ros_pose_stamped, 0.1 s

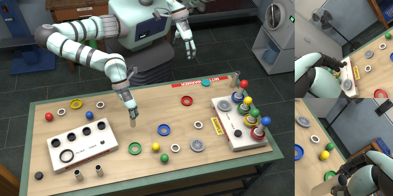R 518 -343 1007, 0 0 -100, 99 -11 0, 16, tips 13 24 104, 20 54 105, 6 52 105. L 462 -74 1167, 0 0 -100, -100 0 0, 81, tips 13 10 103, 18 -89 104, 3 -90 105. Base. Camera 1020 -585 1806, -52 33 -79, 53 85 0
right_pose: {position: {x: 0.5178, y: -0.3429, z: 1.0066}, orientation: {x: -0.746, y: -0.666, z: -0.002, w: 0.001}}
right_gripper: {position: 0.0162}
right_thumb: {thumb_x: 0.0128, thumb_y: 0.0241, thumb_z: 0.1044}
right_index: {index_x: 0.0204, index_y: 0.0535, index_z: 0.1054}
right_middle: {middle_x: 0.0058, middle_y: 0.0523, middle_z: 0.1050}
left_pose: {position: {x: 0.4616, y: -0.0741, z: 1.1668}, orientation: {x: 0.707, y: -0.707, z: -0.001, w: 0.000}}
left_gripper: {position: 0.0806}
left_thumb: {thumb_x: 0.0127, thumb_y: 0.0103, thumb_z: 0.1033}
left_index: {index_x: 0.0178, index_y: -0.0890, index_z: 0.1043}
left_middle: {middle_x: 0.0034, middle_y: -0.0895, middle_z: 0.1053}
base: {forward: 0.0000, left: 0.0000, turn_left: 0.000}

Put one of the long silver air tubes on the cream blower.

right_pose: {position: {x: 0.4908, y: -0.3870, z: 1.0197}, orientation: {x: -0.755, y: -0.656, z: 0.002, w: 0.000}}
right_gripper: {position: 0.0015}
right_thumb: {thumb_x: 0.0147, thumb_y: 0.0421, thumb_z: 0.0984}
right_index: {index_x: 0.0184, index_y: 0.0426, index_z: 0.1027}
right_middle: {middle_x: 0.0054, middle_y: 0.0449, middle_z: 0.1021}
left_pose: {position: {x: 0.4618, y: -0.0744, z: 1.1667}, orientation: {x: 0.707, y: -0.707, z: -0.001, w: 0.000}}
base: {forward: -0.0001, left: 0.0002, turn_left: 0.000}
